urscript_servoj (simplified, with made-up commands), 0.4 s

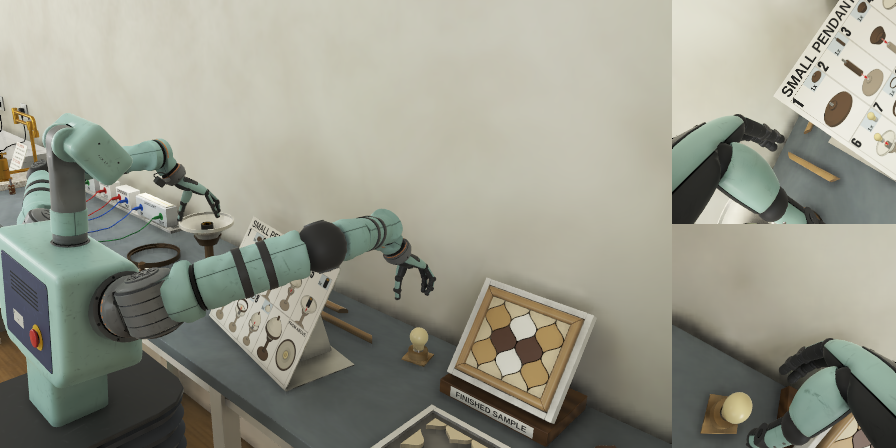R joints 103 55 -106 66 -111 59 -138, 679 -299 181, -1 0 -100, 95 -31 -1, 61, tips 12 2 105, 18 76 105, 3 76 105. L joints 67 90 -43 116 113 -77 44, 476 281 273, 0 0 -100, -91 42 0, 81, tips 13 11 103, 18 -89 104, 4 -90 105. Torso joints 275. Base. Camera -376 -1125 845, 65 67 -35, 72 -70 0
right: servoj([1.7938, 0.9621, -1.8478, 1.1451, -1.9424, 1.0383, -2.4153])
right: rq_move(61)
right: set_thumb([0.012, 0.002, 0.105])
right: set_index([0.018, 0.076, 0.105])
right: set_middle([0.003, 0.076, 0.105])
left: servoj([1.1772, 1.5624, -0.7449, 2.0166, 1.9651, -1.3509, 0.7690])
left: rq_move(0)
left: set_thumb([0.013, 0.011, 0.103])
left: set_index([0.018, -0.089, 0.104])
left: set_middle([0.004, -0.090, 0.105])
set_torso([0.275])
set_base([0.000, 0.000, 0.0000])

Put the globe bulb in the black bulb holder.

right: servoj([1.6540, 0.8003, -1.8167, 0.8882, -1.9128, 0.9390, -2.4387])
right: rq_move(62)
right: set_middle([0.003, 0.077, 0.105])
left: servoj([1.1765, 1.5642, -0.7441, 2.0184, 1.9663, -1.3498, 0.7690])
left: set_thumb([0.013, 0.010, 0.103])
left: set_index([0.018, -0.089, 0.105])
left: set_middle([0.004, -0.090, 0.106])
